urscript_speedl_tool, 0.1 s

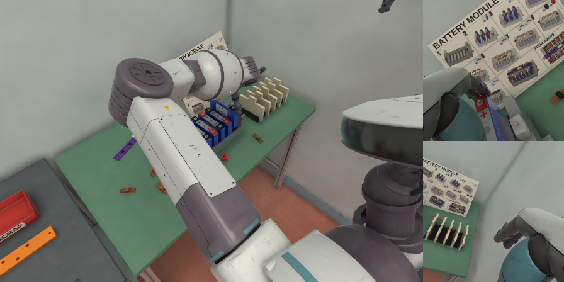R 575 304 760, 0 100 0, -50 0 87, 119, tips 21 -13 152, 30 130 154, 6 130 155. L 43 692 830, -1 100 1, 70 1 -71, 119, tips 21 26 145, 30 -138 149, 6 -138 150. Base. Camera 850, -1 75 66, 100 2 0

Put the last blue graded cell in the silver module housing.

speedl(in_tool([0.000, 0.000, 0.000, 0.00, 0.00, 0.00]), a=5) # right
rq_move(0) # right
set_thumb([0.000, 0.000, 0.000]) # right
set_index([0.000, 0.000, 0.000]) # right
set_middle([0.000, 0.000, 0.000]) # right
speedl(in_tool([0.004, 0.000, 0.099, 0.00, 0.00, 0.00]), a=5) # left
rq_move(0) # left
set_thumb([0.000, 0.000, 0.000]) # left
set_index([0.000, 0.000, 0.000]) # left
set_middle([0.000, 0.000, 0.000]) # left
set_base([0.000, 0.000, 0.00])
